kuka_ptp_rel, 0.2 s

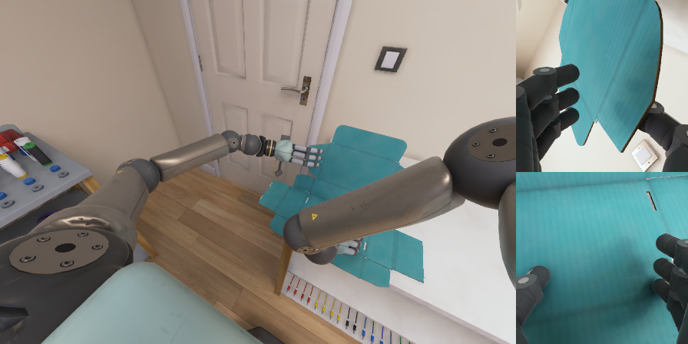R joints 108 -16 -133 110 -78 -29 -44, 526 -31 826, 71 -22 -67, -17 -98 14, 96, tips 0 -58 145, 23 55 147, 0 55 147, -23 56 146. L joints 52 50 -56 84 -27 32 -5, 685 128 966, 39 -91 -13, 78 40 -48, 42, tips 0 31 145, 23 -29 147, 0 -29 147, -23 -29 147. Torso joints 660. Base. Head 29 43. Camera 124 44 1392, 63 36 -69, 49 -87 0

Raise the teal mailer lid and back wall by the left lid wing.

R: GRIP(93.4)
L: PTP_REL {A1 -0.06, A2 0.26, A3 -0.09, A4 0.39, A5 0.12, A6 0.05, A7 -0.51}
L: GRIP(39.7)
L: SET_index({index_x 0.0, index_y -1.7, index_z -0.1})
L: SET_middle({middle_x 0.0, middle_y -1.7, middle_z -0.1})
L: SET_ring({ring_x 0.0, ring_y -1.7, ring_z -0.1})
